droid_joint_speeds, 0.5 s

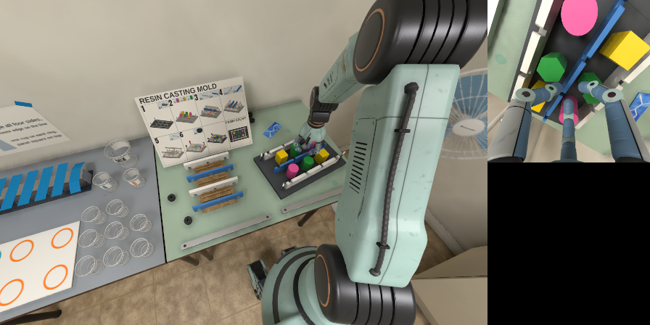R joints 26 30 108 0 35 -36, 401 -219 884, -4 -4 -100, 98 17 -5, 27, tips 0 -20 147, 21 14 149, -17 9 147. Torso joints 278. Base. Camera 39 187 1515, 51 -18 -84, -33 -94 0

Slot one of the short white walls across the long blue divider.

[-0.31, -0.26, 0.25, -0.01, 0.00, -0.89, 0.80, 0.000, -0.003, 0.000, -0.004, -0.012, -0.004, -0.005, 0.004, 0.001, 0.000, 0.000, 0.000, 0.000]
